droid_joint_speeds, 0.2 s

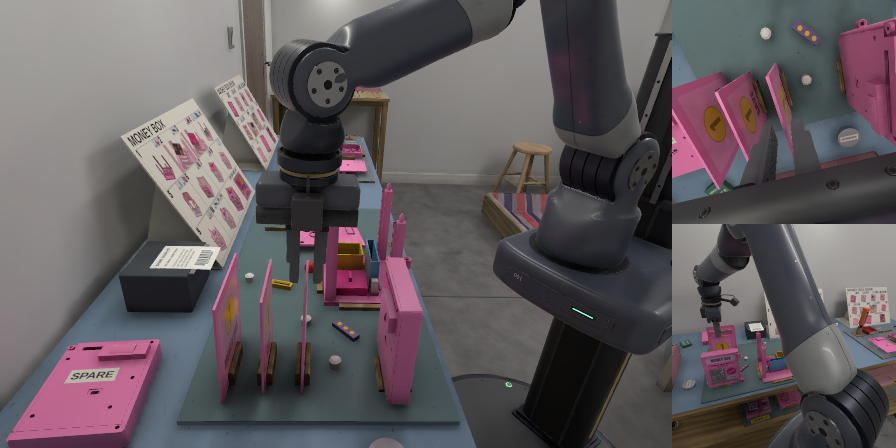R joints 7 44 67 -1 68 114, 595 -64 174, 2 -1 -100, -86 51 -2, 17. Torso joints 506. Base. Camera 797 305 443, -49 -75 -44, -84 53 4

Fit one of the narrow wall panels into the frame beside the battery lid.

[0.00, 0.11, 0.09, 0.00, -0.20, 0.01, 0.84, 0.000, 0.000, 0.000, 0.00]
